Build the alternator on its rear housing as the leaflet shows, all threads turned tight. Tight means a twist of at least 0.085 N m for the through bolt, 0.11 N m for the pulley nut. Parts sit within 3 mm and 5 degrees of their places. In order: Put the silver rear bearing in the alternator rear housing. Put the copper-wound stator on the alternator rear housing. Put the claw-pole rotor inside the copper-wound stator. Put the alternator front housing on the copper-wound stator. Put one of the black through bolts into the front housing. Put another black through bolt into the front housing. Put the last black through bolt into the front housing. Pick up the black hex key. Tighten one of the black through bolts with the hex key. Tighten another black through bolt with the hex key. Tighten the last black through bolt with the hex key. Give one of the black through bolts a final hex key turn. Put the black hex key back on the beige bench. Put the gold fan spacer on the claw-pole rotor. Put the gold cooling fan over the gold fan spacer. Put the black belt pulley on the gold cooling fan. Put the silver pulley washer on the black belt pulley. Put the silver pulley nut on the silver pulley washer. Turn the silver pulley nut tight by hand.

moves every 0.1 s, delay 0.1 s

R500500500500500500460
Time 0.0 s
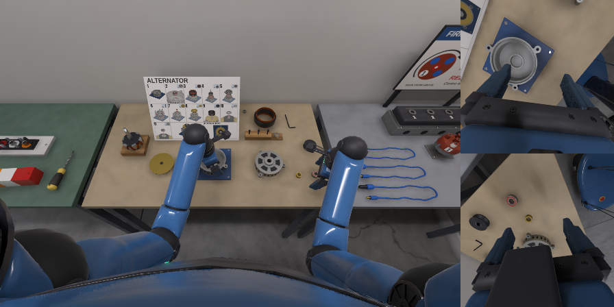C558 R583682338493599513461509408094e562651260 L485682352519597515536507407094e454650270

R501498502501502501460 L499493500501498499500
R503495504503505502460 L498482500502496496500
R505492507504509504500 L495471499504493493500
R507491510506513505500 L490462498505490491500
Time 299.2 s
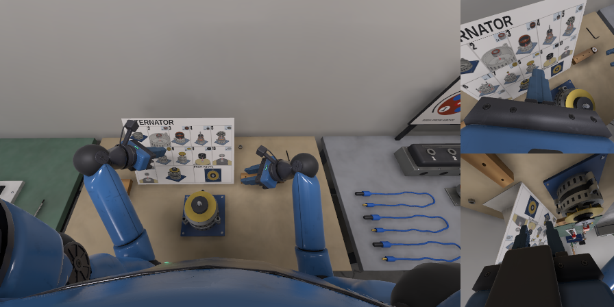C558 R517672334437573526460499408034e555653242 L444648344542571556580499440000e445653252

R533518517500519499500
R532518517500519499500
R532519517500518499500
R532520517500518499500
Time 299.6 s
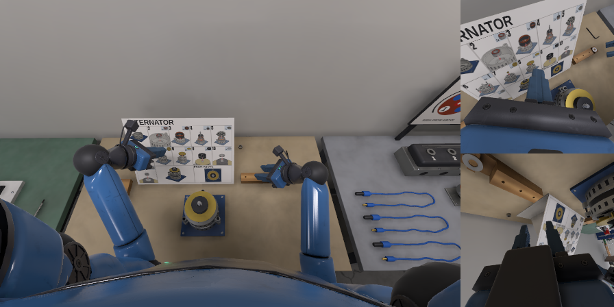C558 R530679340446574541439499421034e555653239 L444648344542571556580499440000e445653252

R532521517500519499500
R531522516500518500500
R529523514500518500500
R525523512500517499500
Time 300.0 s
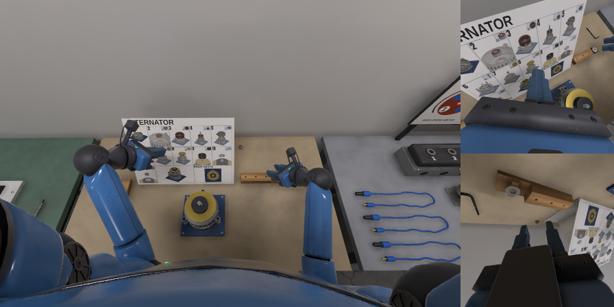C558 R544689348459574554419499441034e555653238 L444648344542571556580499440000e445653252

R518522509500513499500
R510516505500508499500
R503510501
R500506499
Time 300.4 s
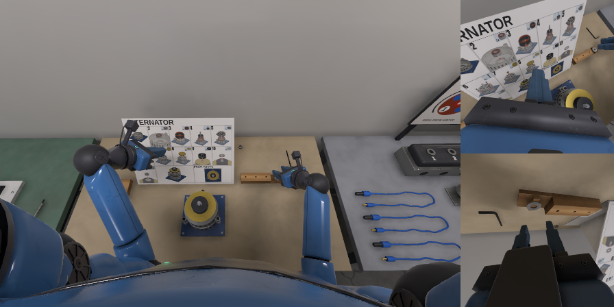C558 R551698351470574560410499455034e554653237 L444648344542571556580499440000e445653252

hold
hold
hold
R499509500
R499518500
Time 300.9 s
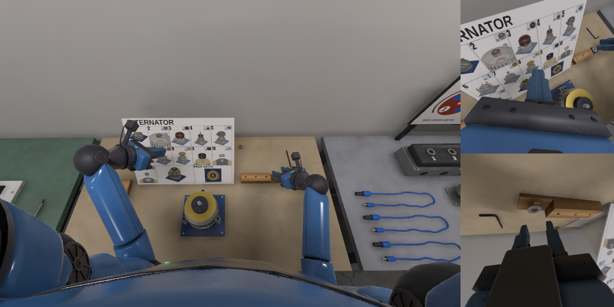C558 R551699351470574560410500455034e554653237 L444648344542571556580499440000e445653252

R499518500
R500514500
R500508499
hold
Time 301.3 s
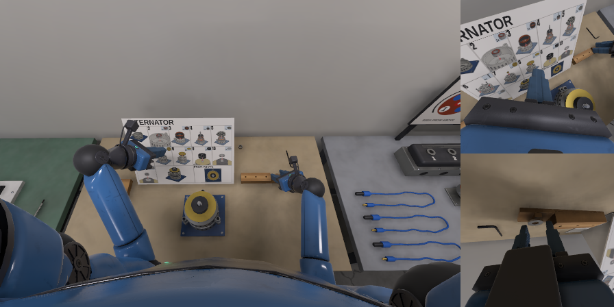C558 R551706351470574560411499455034e555653238 L444648344542571556580499440000e445653252

R500500500
R500500500500501500466
hold
hold
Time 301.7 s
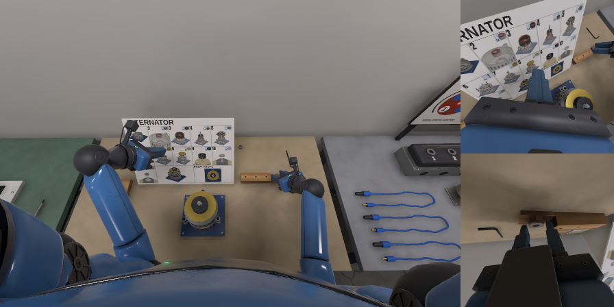C558 R551707351470574560410500456034e555653238 L444648344542571556580499440000e445653252

hold
hold
hold
hold
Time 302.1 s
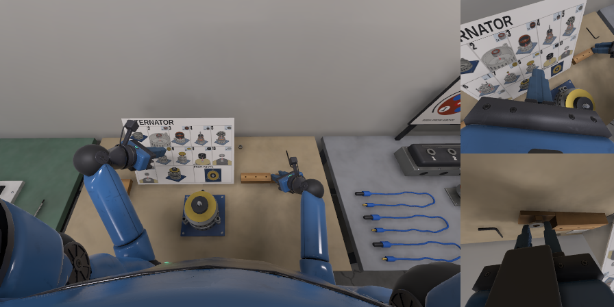C558 R551707351470574560410500456027e555653237 L444648344542571556580499440000e445653252

hold
R498488499500499500500
R493476496500497500500
R480471490500492500500
R466471483500488500500
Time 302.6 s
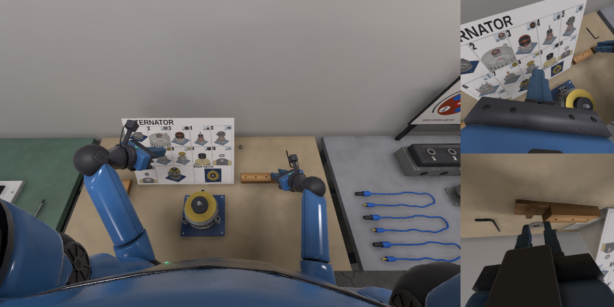C558 R548700349468574559412500453027e554653236 L444648344542571556580499440000e445653252

R459472479500486500500
R456474477500486500500
R455475477500486501500
R455477477500485501500
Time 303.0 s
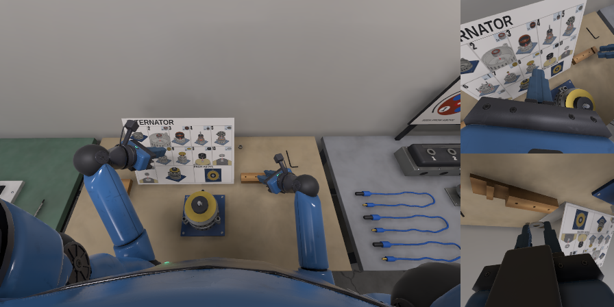C558 R530688340458575551423501436027e555653231 L444648344542571556580499440000e445653252

R454478477500485501500
R454479476500486501500
R454479476500486500500
R454480476500485500500
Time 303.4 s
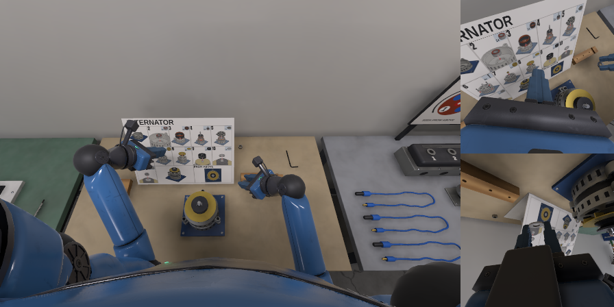C558 R510678329447574541439501421027e557653229 L444648344542571556580499440000e445653252

R454481476500485501500
R453482475499485501500
R453483475499486501500
R453485476500486501500
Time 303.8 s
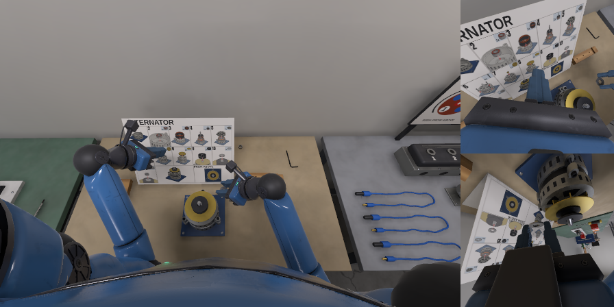C558 R489670319440575528458500409027e557653233 L444648344542571556580500440000e445653252

R456491477500487501500
R463498480500488500500
R477504487500492500500
R491507495
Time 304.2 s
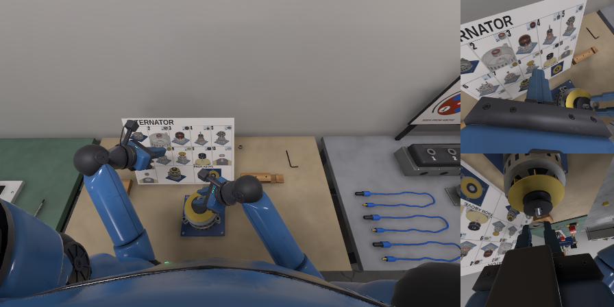C558 R472667309436575517475501403027e555653239 L444648344542571556580499440000e445653252

R498505499
R500502500
hold
hold
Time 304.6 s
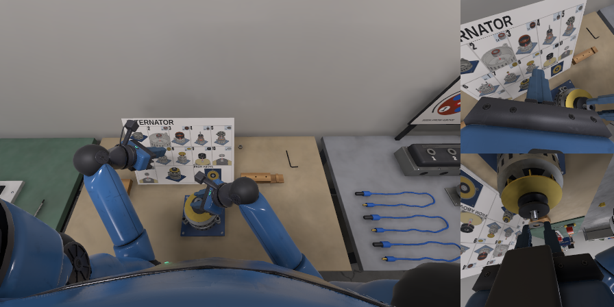C558 R471669308435574516476500403027e554653240 L444648344542571556580500440000e445653252

hold
R500502501499500500500
R500504501
R500506500
R501509500
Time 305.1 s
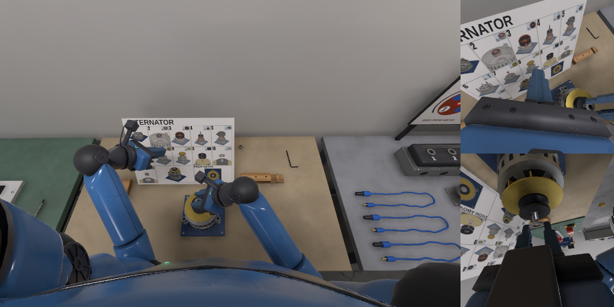C558 R471670309435574516476500403027e555653239 L444648344542571556580499440000e445653252

R500509500
R500508500
hold
R500501500
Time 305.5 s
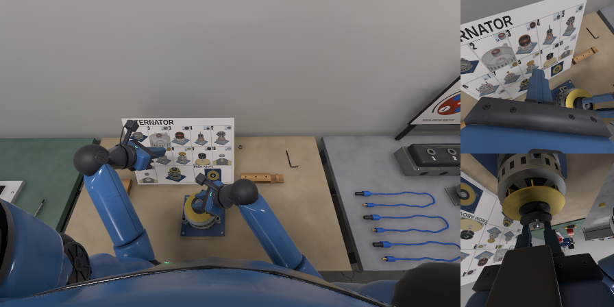C558 R471674309435574516476500403027e555653238 L444648344542571556580499440000e445653252

hold
hold
R500500500500500500510
R500500500500500500507
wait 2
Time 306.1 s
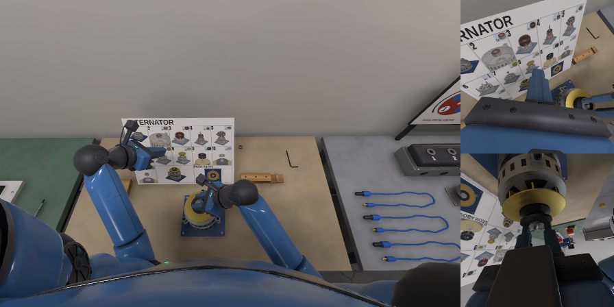C558 R471674309435574516476500403028e555653238 L444648344542571556580499440000e445653252

hold
hold
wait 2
R500489501
R502478504
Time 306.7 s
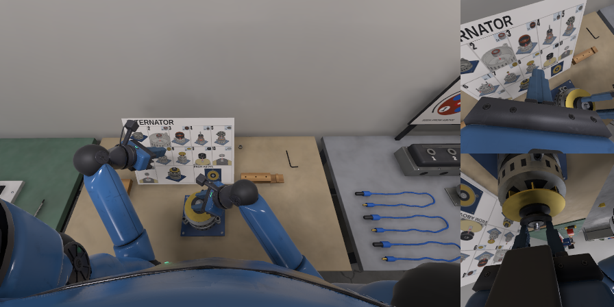C558 R471674309435575516476500403034e555653239 L444648344542571556580499440000e445653252

R511481516500501500500
R521490528500503500500
R530499534500504501500
R536508535500504501500
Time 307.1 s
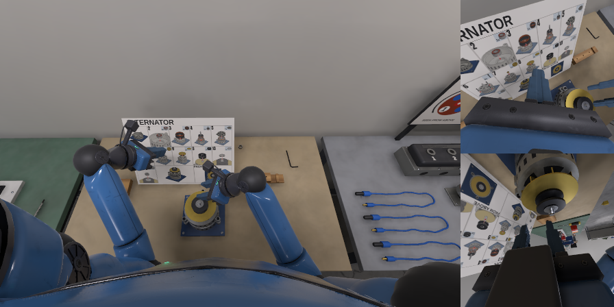C558 R478667318435574518473500404034e553653243 L444648344542571556580499440000e446653252

R538512535501505500500
R538513535501507500500
R537515535501508501500
R536516536501508501500
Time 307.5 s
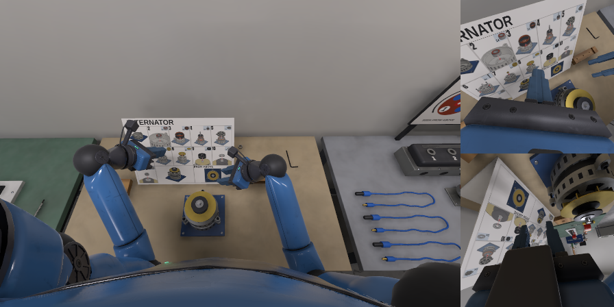C558 R496673335436573525464500407034e553653247 L444648344542571556580499440000e445653252

R535517537501508500500
R535517538501509500500
R533518538501510500500
R531519539501511501500
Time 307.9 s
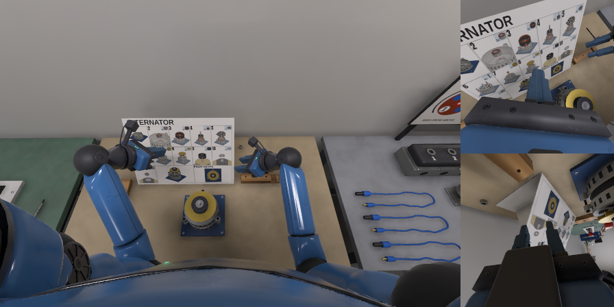C558 R510680350439572533453500412034e553652252 L444648344542571556580499440000e445653252

R528520541501512501500
R524521543501513501500
R517521546502514501500
R508521547502515501500
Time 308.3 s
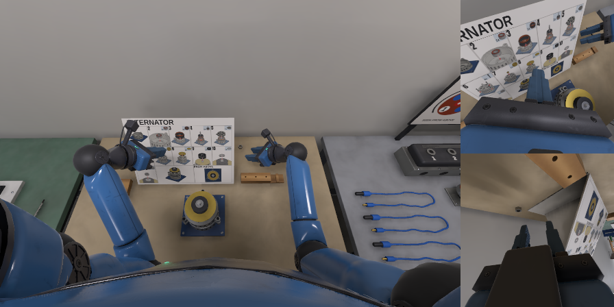C558 R523690372445570546436500423034e555650265 L444648344542571556580500440000e445653252

R494520546501515501500
R480517543501516501500
R471512534502515501500
R468507524502513501500
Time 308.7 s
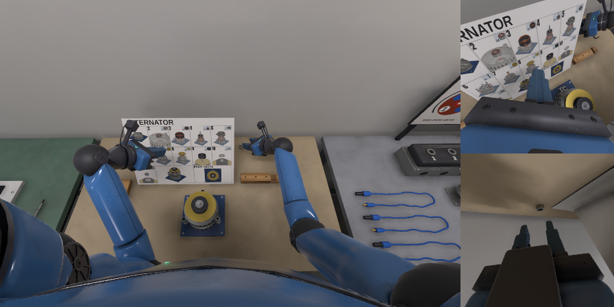C558 R518698389454568557421499438034e552646275 L444648344542571556580500440000e445653252

R478506512501508500500
R490506503501503500500
R497504500
hold
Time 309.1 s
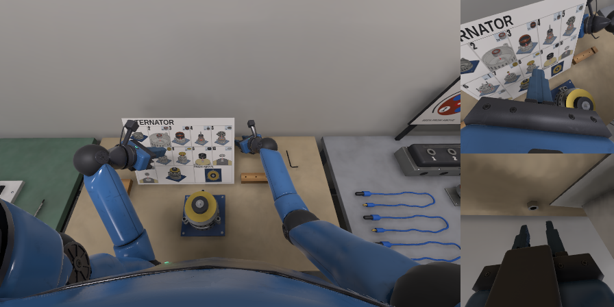C558 R511701394460567563416500446034e548643280 L444648344542571556580499440000e446653252

hold
hold
hold
R500500500
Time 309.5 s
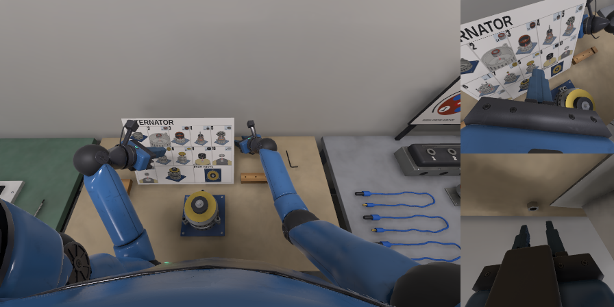C558 R511701394460567563416500446034e548643280 L444648344542571556580499440000e445653252

R500501500
R501505499
R502510499
R502512499
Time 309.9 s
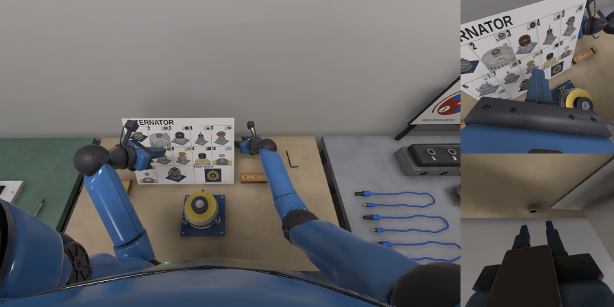C558 R511703394460567563416500446034e548643280 L444648344542571556580499440000e445653252

R501511499
R500512500
R500512500
R500507500
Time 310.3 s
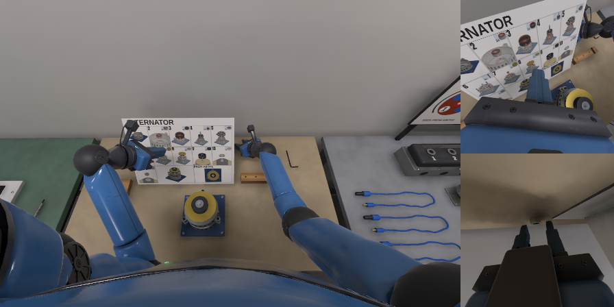C558 R511708393460567563416500446034e548642282 L444648344542571556580499440000e445653252

hold
R500500499
R500500499500501499466
hold
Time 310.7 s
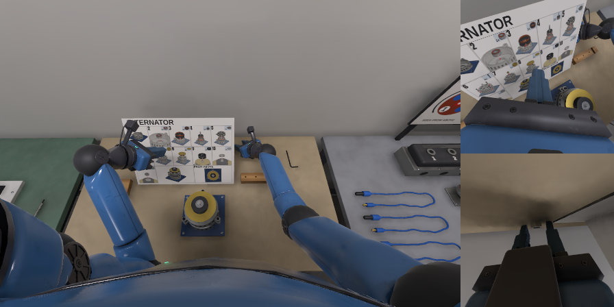C558 R511710393460567563416500446034e547642283 L444648344542571556580499440000e445653252

R500500500500500500500
R500500500
hold
hold
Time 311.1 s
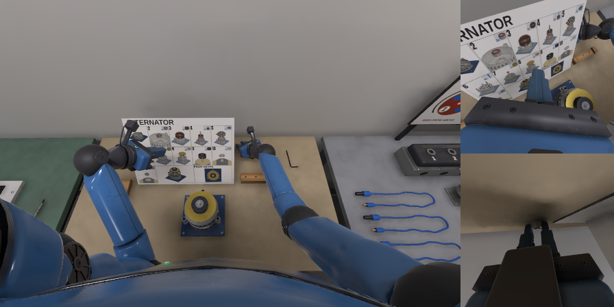C558 R511710393461567563415500447018e547642283 L444648344542571556580499440000e445653252

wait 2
R501491499
R503482498
R511477493
R518476487
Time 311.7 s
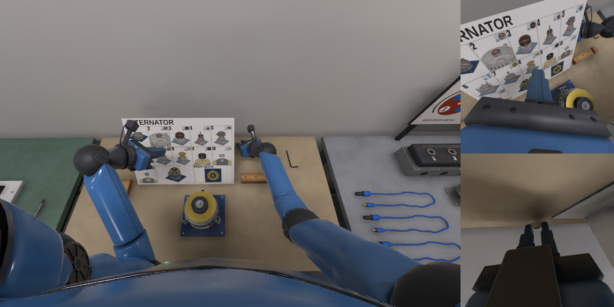C558 R512704393461567563415501447018e549644278 L444648344542571556580499440000e445653252

R522478485
R521482486
R517488489
R511494493
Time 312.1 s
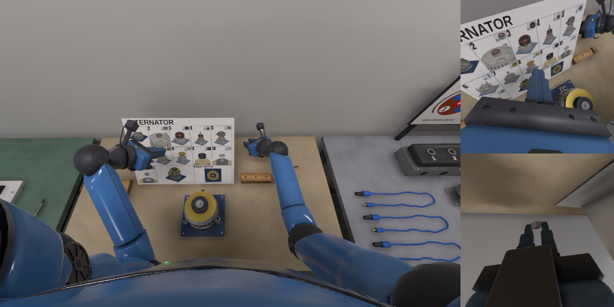C558 R521696387461567563415500447018e552647271 L444648344542571556580499440000e445653252

R505498497
hold
hold
B499500500
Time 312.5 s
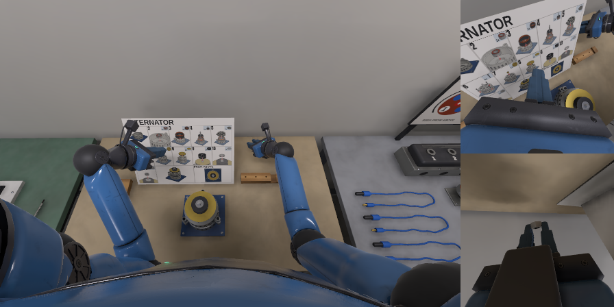C558 R524695385461567563415500447018e553648268 L444648344542571556580499440000e445653252

R500499500 B493500500
B481500500
B467500500
B455500500
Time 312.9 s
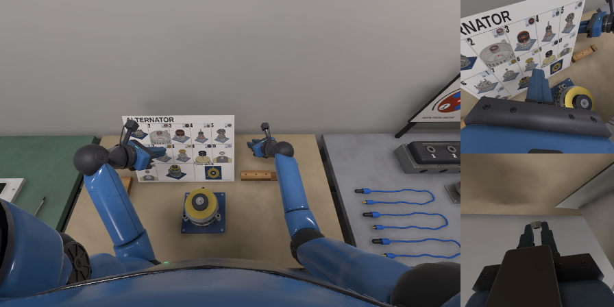C559 R523695384461567562415500447018e553648268 L444648343542572556580499440000e445653251

B447501500
B442501500
R499498498500500500500 B440501500
B441500500
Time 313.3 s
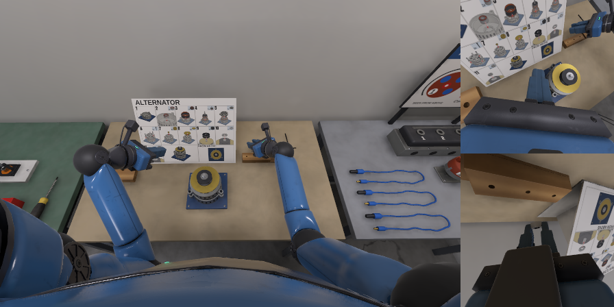C558 R524694386461567563415500447018e553648273 L444647344542571556580500440000e446653256

B446500500
R501501502 B454500499
B464500499
B475500500
